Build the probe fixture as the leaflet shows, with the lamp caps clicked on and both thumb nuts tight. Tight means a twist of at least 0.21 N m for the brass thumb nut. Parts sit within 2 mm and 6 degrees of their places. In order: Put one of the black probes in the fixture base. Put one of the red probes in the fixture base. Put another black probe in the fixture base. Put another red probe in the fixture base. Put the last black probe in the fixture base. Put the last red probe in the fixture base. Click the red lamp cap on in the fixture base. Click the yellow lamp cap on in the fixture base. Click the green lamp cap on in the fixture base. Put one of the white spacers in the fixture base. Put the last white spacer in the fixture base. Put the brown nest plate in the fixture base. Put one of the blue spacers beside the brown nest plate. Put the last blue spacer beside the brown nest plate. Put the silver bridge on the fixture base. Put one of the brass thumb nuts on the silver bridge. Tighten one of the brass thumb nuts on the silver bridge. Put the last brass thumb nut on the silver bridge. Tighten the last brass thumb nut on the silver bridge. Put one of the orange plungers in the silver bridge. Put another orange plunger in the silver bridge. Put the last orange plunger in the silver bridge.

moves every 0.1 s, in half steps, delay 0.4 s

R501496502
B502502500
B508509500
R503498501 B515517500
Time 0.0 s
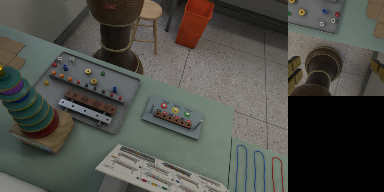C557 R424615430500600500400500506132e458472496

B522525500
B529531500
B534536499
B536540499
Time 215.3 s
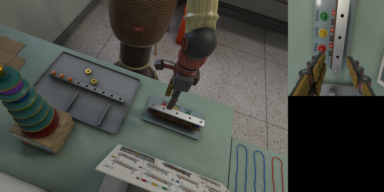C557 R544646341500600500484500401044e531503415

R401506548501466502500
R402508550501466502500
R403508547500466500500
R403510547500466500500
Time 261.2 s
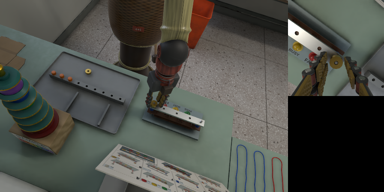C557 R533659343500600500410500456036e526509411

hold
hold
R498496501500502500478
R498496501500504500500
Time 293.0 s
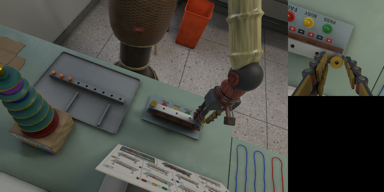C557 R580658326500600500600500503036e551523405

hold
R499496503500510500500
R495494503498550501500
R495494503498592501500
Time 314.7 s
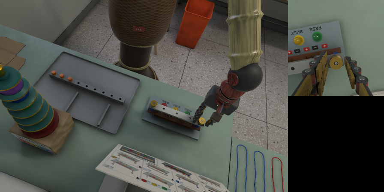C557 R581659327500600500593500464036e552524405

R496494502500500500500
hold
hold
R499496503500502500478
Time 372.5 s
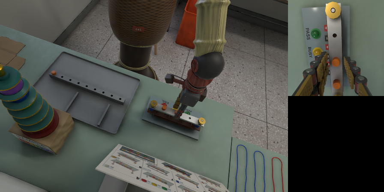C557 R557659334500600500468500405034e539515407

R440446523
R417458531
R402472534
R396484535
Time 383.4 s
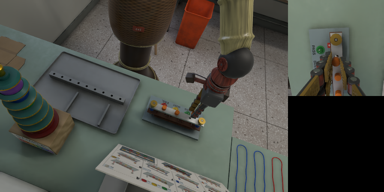C557 R571651330500600500468500405015e546515409

hold
hold
R497498504
R497502504
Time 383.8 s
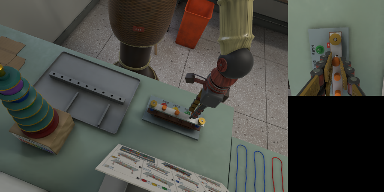C557 R570651330500600500468500405015e546515408

R496504502
R496504502
R496502502
R497500504
R499500503
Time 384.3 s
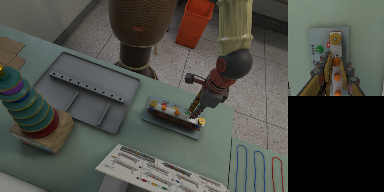C557 R570652330500600500468500405015e545515408

R499500503
R499500503
R497502504
R497504504
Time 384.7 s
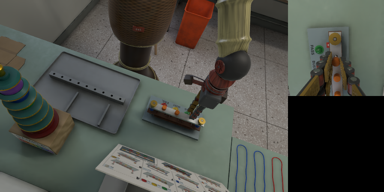C557 R570653330500600500468500405015e545516408

R497504504
R499504503
R499506503
R497508504
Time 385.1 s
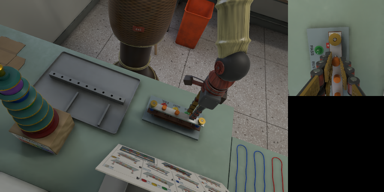C557 R570654330500600500468500405015e546517408

R497508504
R497508504
R499508503
R499506503
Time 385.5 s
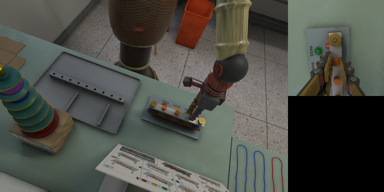C557 R570656330500600500468500405015e546518407

R497502504
hold
hold
R499498503500500500517
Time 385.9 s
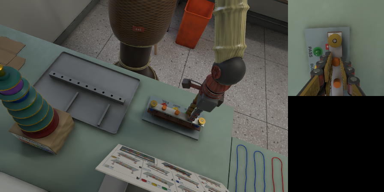C557 R570659330500600500468500405015e546519406

hold
R499496503
hold
hold
hold
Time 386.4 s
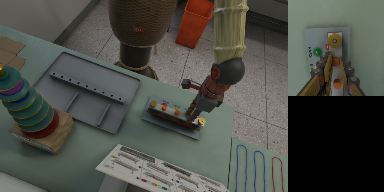C557 R570659330500600500468500405015e546520406

hold
hold
hold
hold
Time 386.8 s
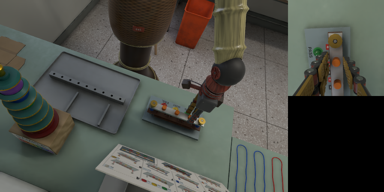C557 R570659330500600500468500405033e546520406

R496492502
R496476502
R497456504
R497432506
R497412511
R495400516
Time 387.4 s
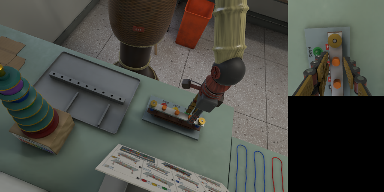C557 R570658330500600500468500405033e546519406

R492398523
R491406525
R492418524
R492438520
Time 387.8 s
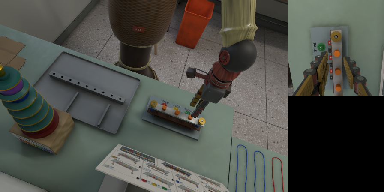C557 R569643331500600499468499405033e545511411

R494458514
R496480509
hold
hold
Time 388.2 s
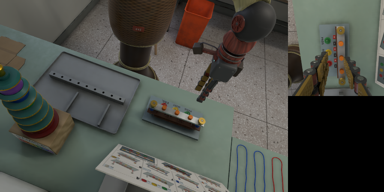C557 R568623337500600499468499405033e541496421

hold
hold
hold
hold
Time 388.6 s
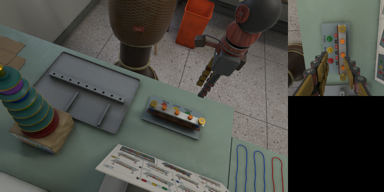C557 R568621337500600500468500405033e541495422

R497496504
hold
hold
hold
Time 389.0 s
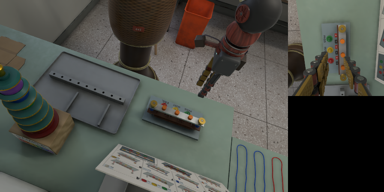C557 R568621337500600500468500405033e541494422

hold
hold
hold
hold
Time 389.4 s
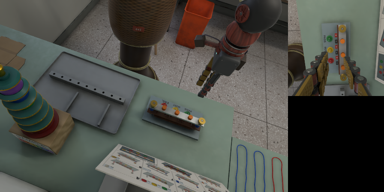C557 R568621338500600500468500405033e541494423

done
